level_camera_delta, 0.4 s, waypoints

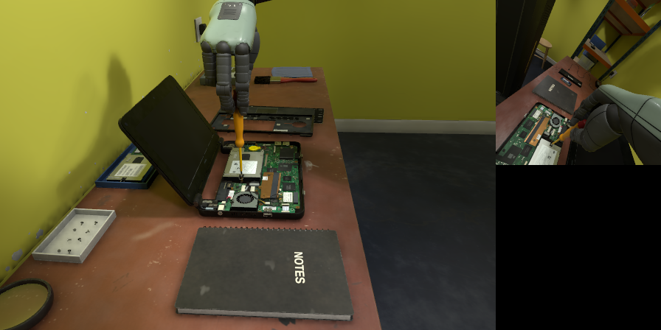R -23 197 571, -4 100 -6, -22 -7 -97, 4, tips 20 45 148, 30 67 150, 8 68 149, -14 52 67. Camera 359, -2 49 87, 100 4 0

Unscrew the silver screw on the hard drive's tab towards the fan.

R499502499500455499496t497516494i498490496m500492497r500500500
